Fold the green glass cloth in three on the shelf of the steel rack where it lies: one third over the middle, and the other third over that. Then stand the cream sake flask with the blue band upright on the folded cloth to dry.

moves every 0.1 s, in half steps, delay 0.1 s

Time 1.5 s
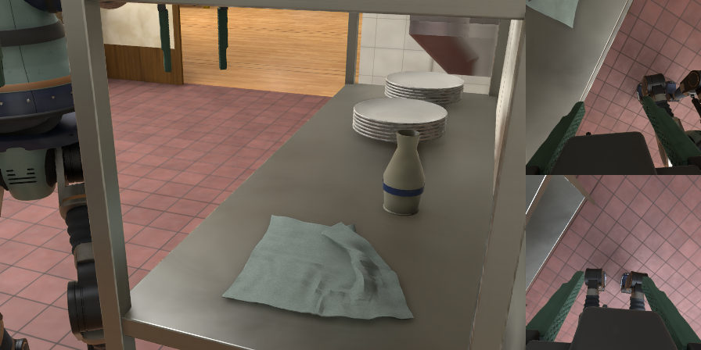C522 R397546446500600500402500480080e327500450 L471551492500600500402500480080e494497560

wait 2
L501504502
L502512506501500497500e499500506
L505518511e496496512
L507524515501500497500
L506530520502498496500
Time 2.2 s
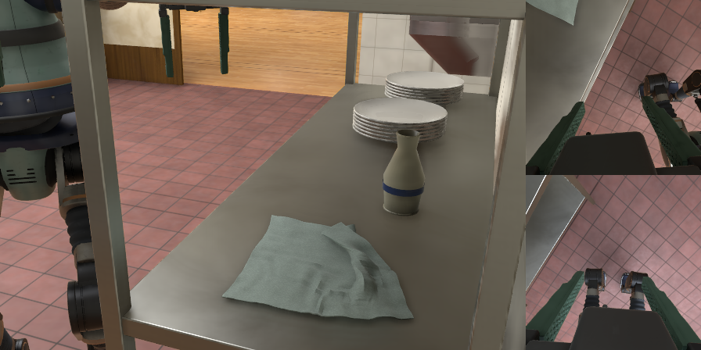C522 R397546446500600500402500480080e327500450 L472555494501600501402501480080e493497562

L503534524502498496500e494500520
L502536525501500497500e493500526
L500538526e493504526
L497538528e493506526
L493536526e494506528
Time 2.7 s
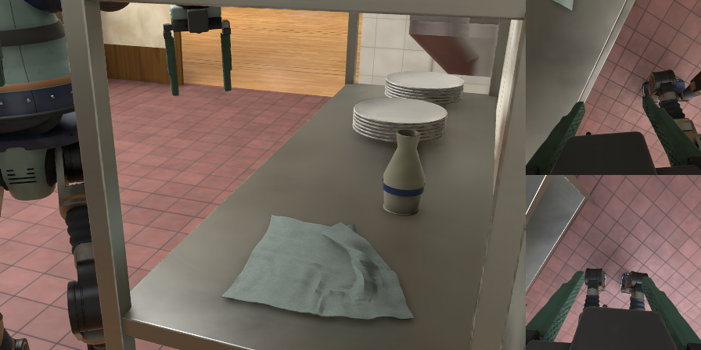C522 R397546446500600500402500480080e327500450 L472563500503600501402503479080e492497567

L490532525498500501500e492510524
L488530522499500503500e494512520
L489524516499500503500e496508517
L490516511499500503500e498506511
L494508506e498504508
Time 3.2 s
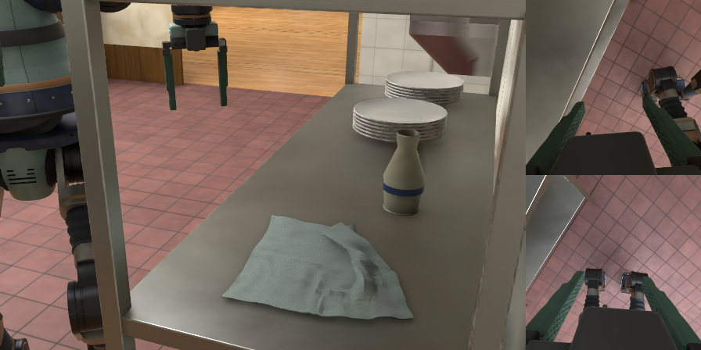C522 R397546446500600500402500480080e327500450 L469571506500600500402500479080e490500573

L499504503
hold
L500500500
hold
hold
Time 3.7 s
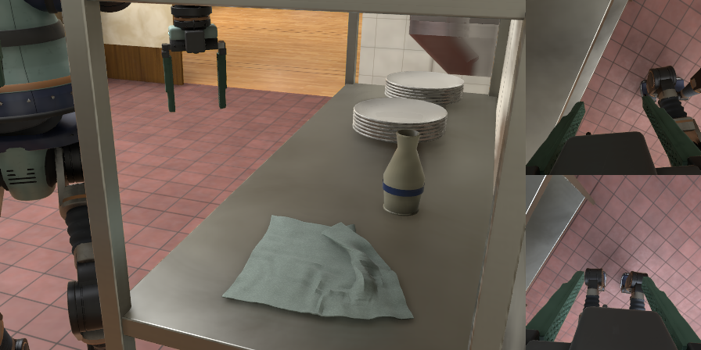C522 R397546446500600500402500480080e327500450 L469572507500600500402500479080e490500574

R500508500e500508500 L500508500e500508500
R500524500e500524500 L500524500e500524500
R500540500e500540500 L500540500e500540500
R500552500e499548498 L500550500e500546500
R500552500e499548498 L500552500e502544499
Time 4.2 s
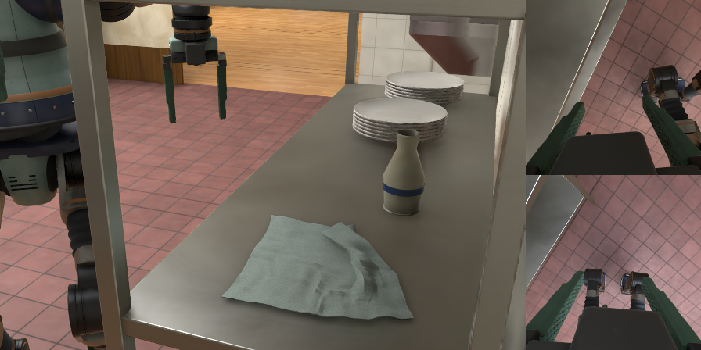C522 R397554446500600500402500480080e327507449 L469580507500600500402500479080e490507573

R500546500e499544498 L500546500e502542499
R500540500e500538500 L500540500e500538500
R500536500e500538500 L500536500e498538501
R500528500e501534502 L500528500e498540504
L500512500
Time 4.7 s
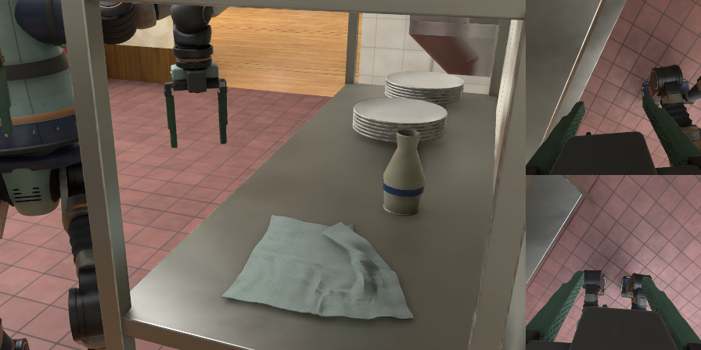C522 R397565446500600500402500480080e327518449 L469590507500600500402500479080e490518574

hold
hold
hold
hold
hold
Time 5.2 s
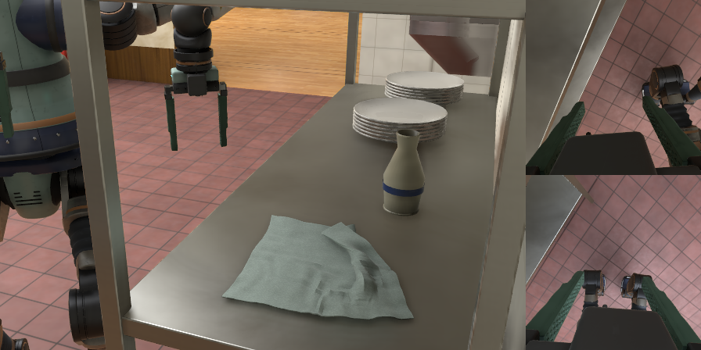C522 R397565446500600500402500480080e327518450 L469591507500600500402500479080e490518574

L505500492
L516498480496500500500
L530496462492500498500e510522486
L545494445489498498500e515530476
L556494431487498499500e518534469
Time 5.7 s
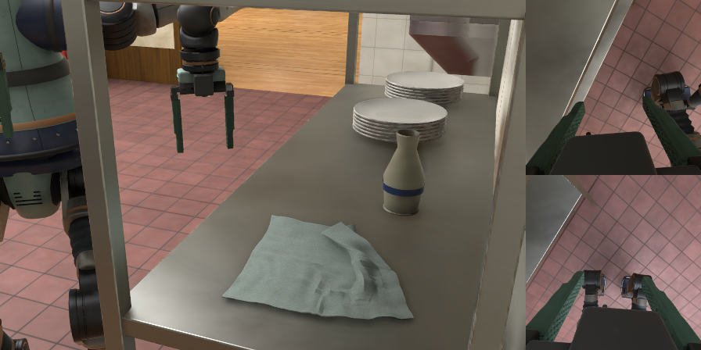C522 R397565446500600500402500480080e327519450 L475590499501600495402500478080e492523570

L564492421486496497500e521542463
L571492414485496495500e521546451
L576494411488496496500
L575496414489496498500
L570498417491494497500
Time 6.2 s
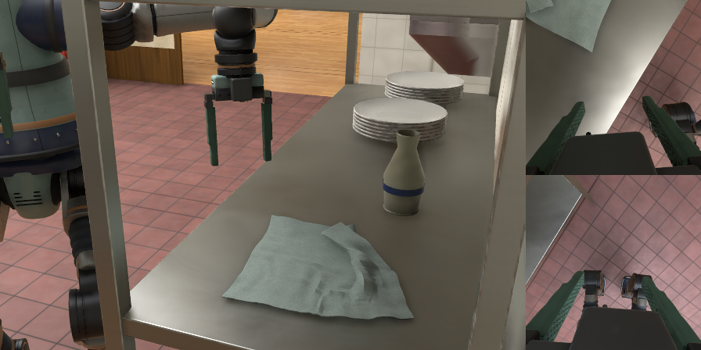C522 R397565446500600500402500480080e327519450 L494588476503599484403499475080e497534557

L565500423493494497500
L556502431494496499500e505532437
L546504442496496498500e500520445
L535504451
L524506463499498498500
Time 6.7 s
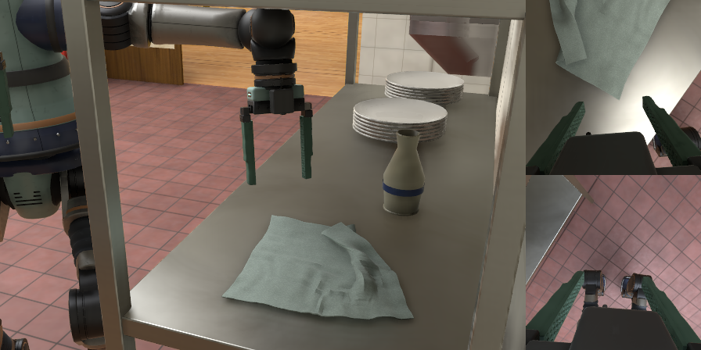C522 R397565446500600500402500480080e327518450 L508589459505598480404500472080e498542540

R500502500 L517506475
L510502486500498500500
hold
hold
hold
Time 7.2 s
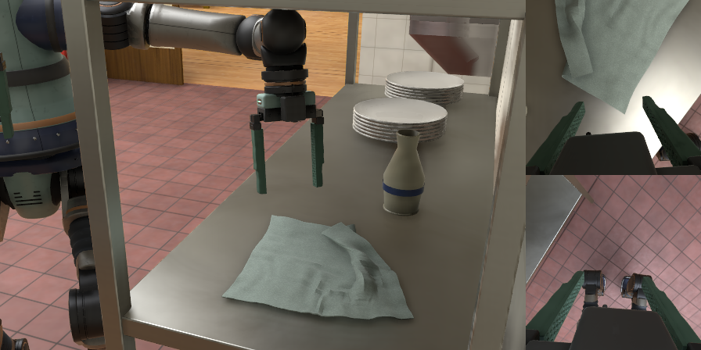C522 R397565446500600500402500480080e327519450 L510589455506598480404500471080e498544536

L497504492503494501470
L494510483507488503500
L490514473509480503500
L489514469510476505500
L487516465513474506500
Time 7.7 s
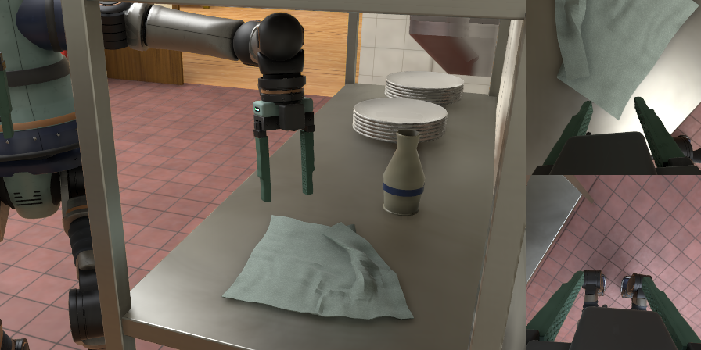C522 R397565446500600500402500480080e327519450 L509591451505599486408499460054e497546530

L486516464514472507500
L487514468513474506500
L489514476510476505500
L491518479508482505500
L494522483506488501500
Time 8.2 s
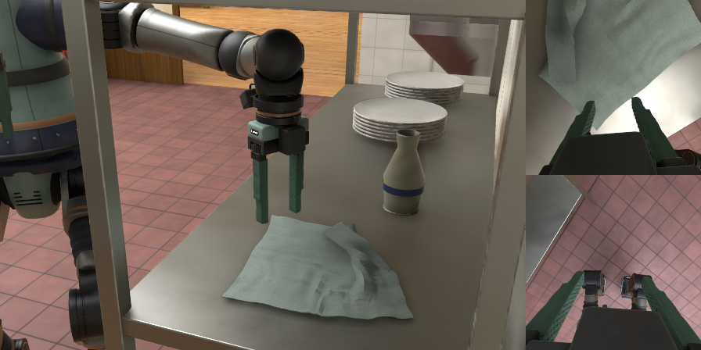C522 R397565446500600500402500480080e327519450 L506596442501600499421500439050e490548511

L496526486503494501500
L498526494
L501518497
L500506500
hold
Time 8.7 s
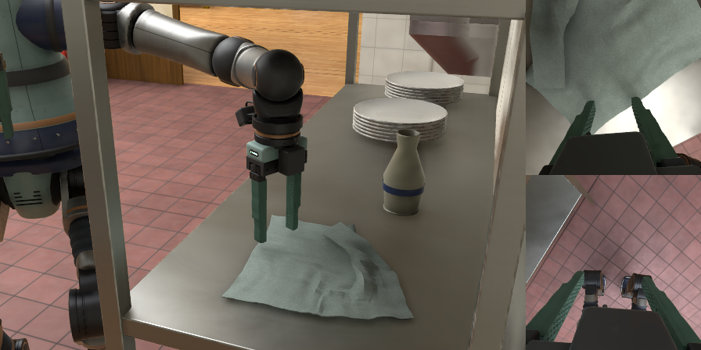C522 R397565446500600500402500480080e327519450 L505601440501600500423500437050e488550509

hold
hold
L500502500
L500504500
L500504500
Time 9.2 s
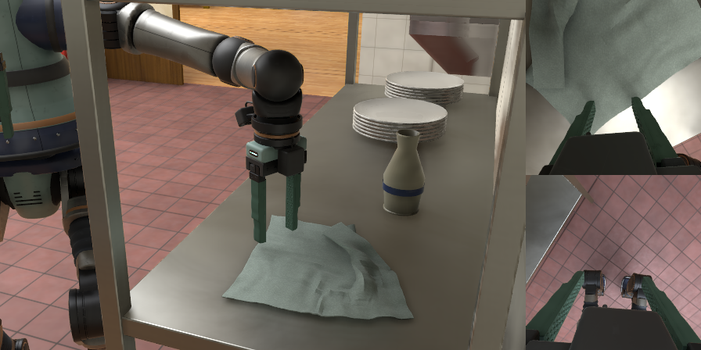C522 R397565446500600500402500480080e327519450 L505601441501600500422500437050e489550509

L500504500
hold
L500502500
L500502500
hold
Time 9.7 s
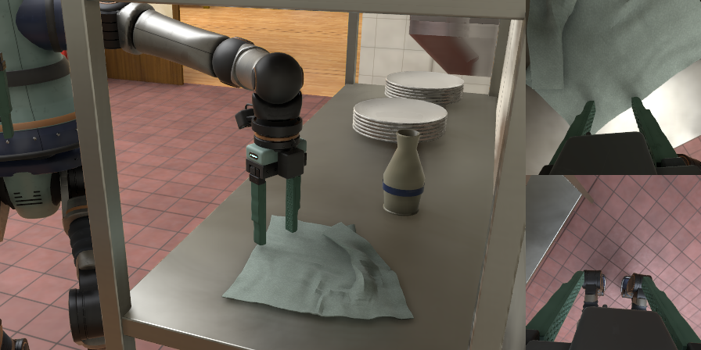C522 R397565446500600500402500480080e327519450 L505602441501600500422500437050e488551509

hold
hold
L500502500
hold
L500504500
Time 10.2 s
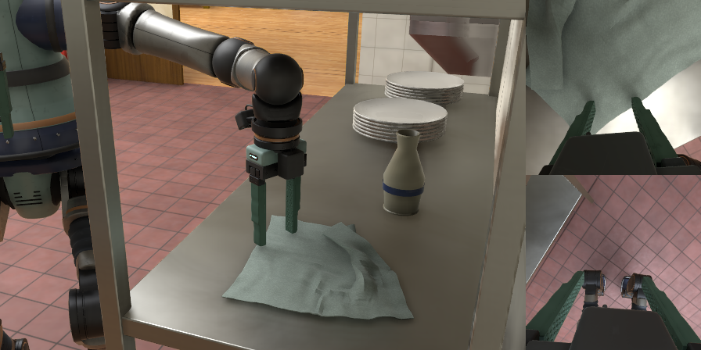C522 R397565446500600500402500480080e327519450 L505602441501600500422500437050e488551509

hold
L500502500
hold
hold
L500502500
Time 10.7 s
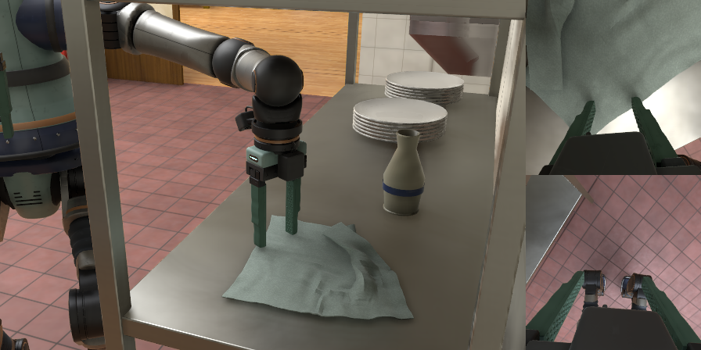C522 R397565446500600500402500480080e327519450 L505603441501600500422500437050e488551509

hold
L500504500
L500504500
L500504500
hold
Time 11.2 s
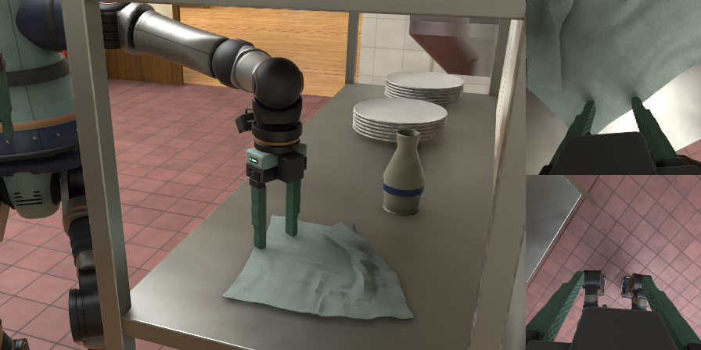C522 R397565446500600500402500480080e327519450 L505604440501600500422500437050e488551509

hold
hold
L501502502
L506508506
L508512505
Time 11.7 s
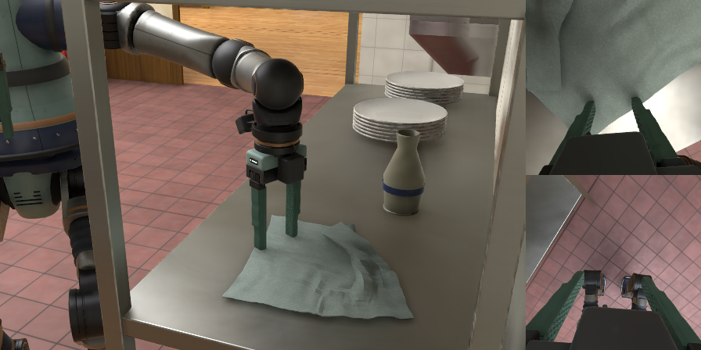C522 R397565446500600500402500480080e327519450 L506604441501600500422500437050e489551510

L504512502
L500510500
hold
L500508500
hold
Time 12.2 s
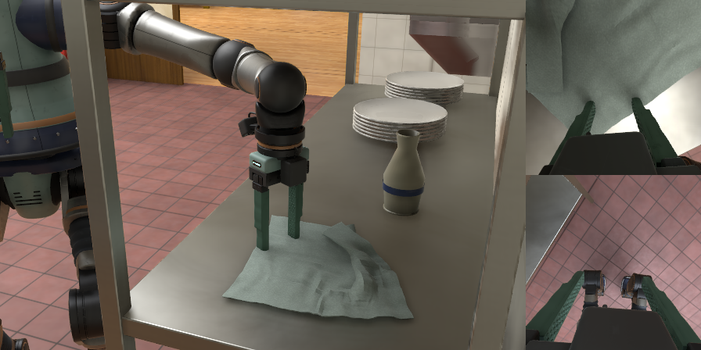C522 R397565446500600500402500480080e327519450 L506605441500600499422500437050e489552510

hold
L494506506
L485506517
L475504528
L469504534
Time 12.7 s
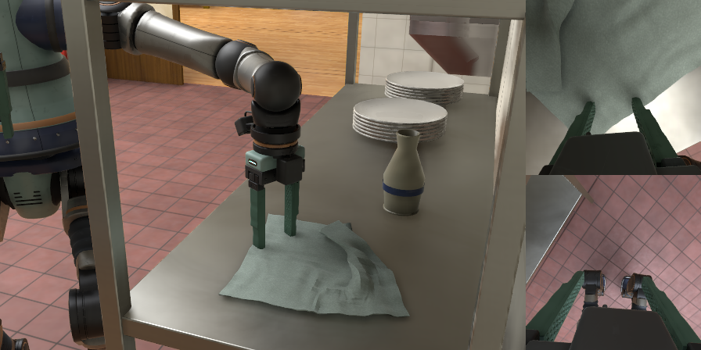C522 R397565446500600500402500480080e327519450 L504605443500600499422500437050e490552512

L466504536
L466504536
L466504536
L468504535
L471504533
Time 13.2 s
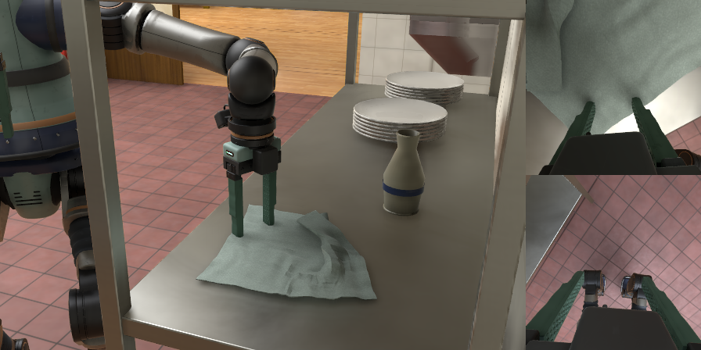C522 R397565446500600500402500480080e327519450 L495605453500600499422500437050e494553523

L475504528
L480504520
L490504511
hold
hold
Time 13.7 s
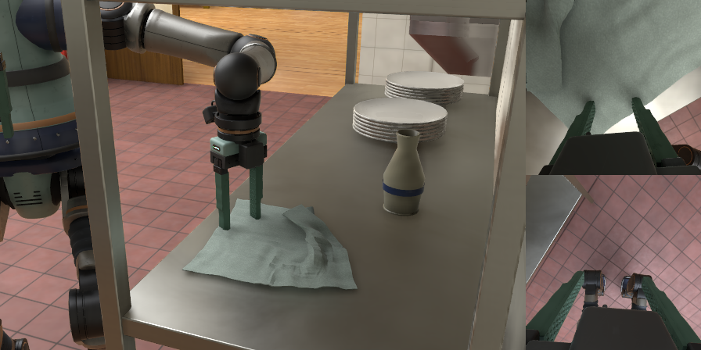C522 R397565446500600500402500480080e327519450 L491605458500600499422500437050e495552528

L499486503
L503468501502502499500
L511460495500508500500
L521468491500516500500
L528480492500526500500
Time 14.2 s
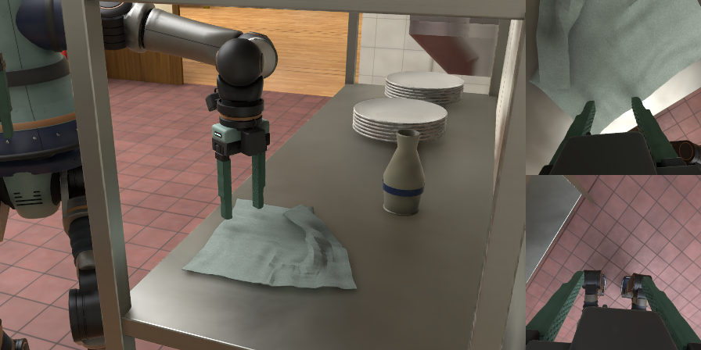C522 R397565446500600500402500480080e327519450 L493598457500600500419500442050e495551527

L528492492500532500500
L530500491500534500500
L534502490500534500500
L536502489500534500500
L537500488500534500500
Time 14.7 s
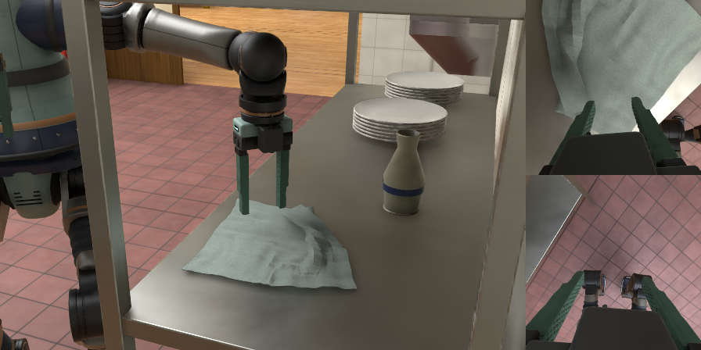C522 R397565446500600500402500480080e327519450 L502598454500600500405500469050e495550524

L536502489500534500500
L536502489500534500500
L534502490500532500500
L531502489500530500500
L528500492499526498500
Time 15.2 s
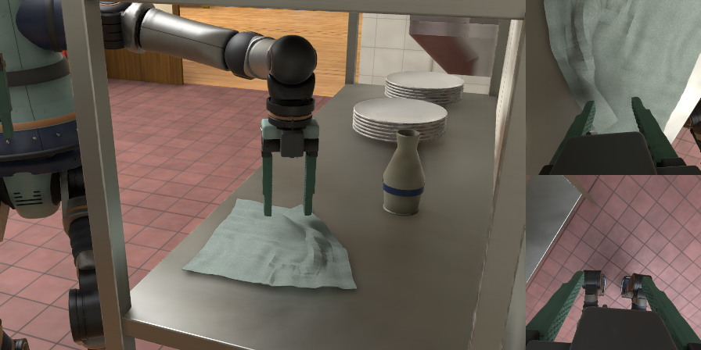C522 R397565446500600500402500480080e327519450 L512598451500600500400500499050e493549519

L523500492499522498500
L519500493500518500500
L514502496500514500500
L506502498
L502500499
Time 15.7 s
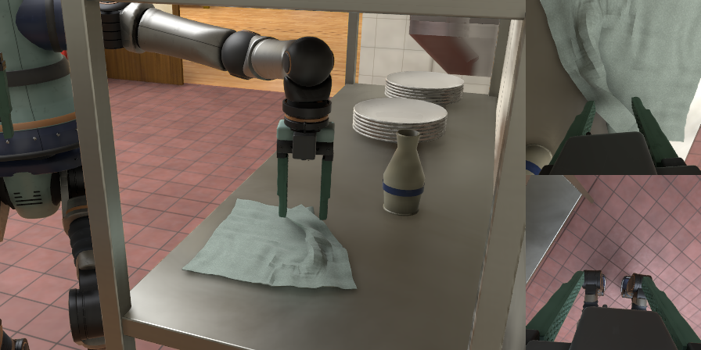C522 R397565446500600500402500480080e327519450 L516598450500600500401500514050e492548516

hold
hold
L502502499500498500493
L503512493501490502500
L503524486499482503500
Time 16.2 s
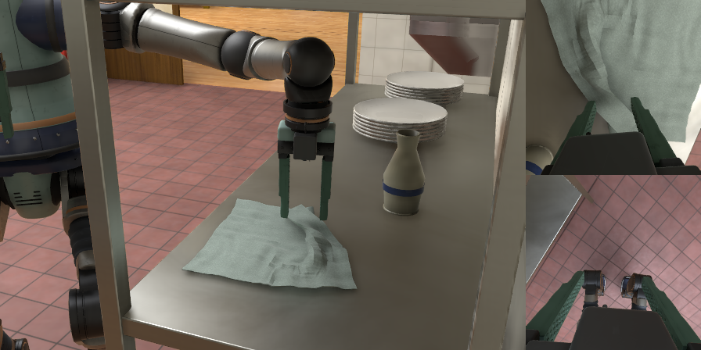C522 R397565446500600500402500480080e327519450 L516599449500600500401500511043e492549515

L504532488
L503532493500496500500
L501526497
L499518498
L498514501
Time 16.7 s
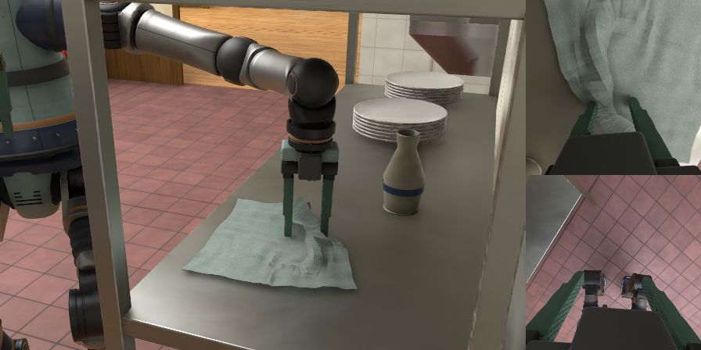C522 R397565446500600500402500480080e327519450 L517605447499600500400499505043e490551513

L498512501
L498510501501500502500
hold
hold
L500510500500500500500
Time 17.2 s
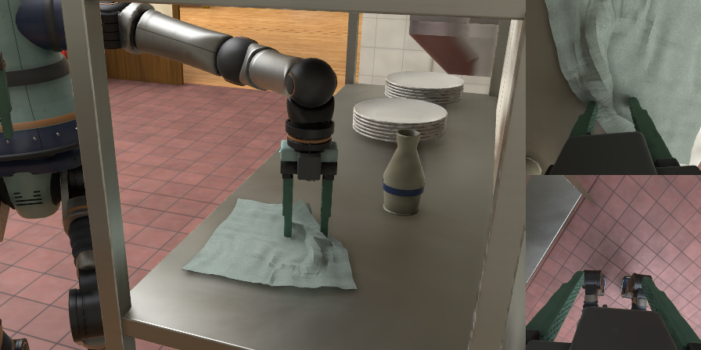C522 R397565446500600500402500480080e327519450 L517605447500600499400500505043e490551513

L500510500501500497500
hold
hold
hold
L508510502501500502537
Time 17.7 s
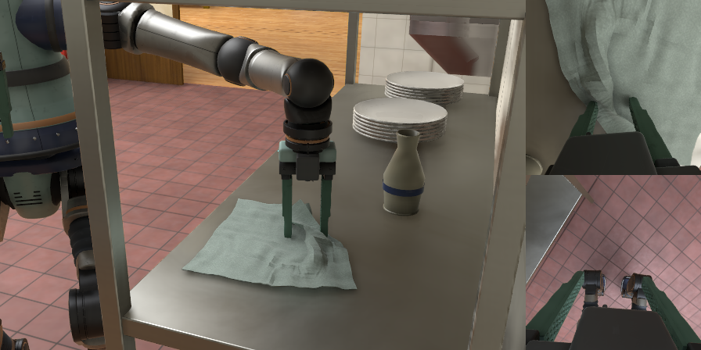C522 R397565446500600500402500480080e327519450 L517605447502600499400502505043e490551513

L515510502
L518510503
L517510501
L512510500
L507510500
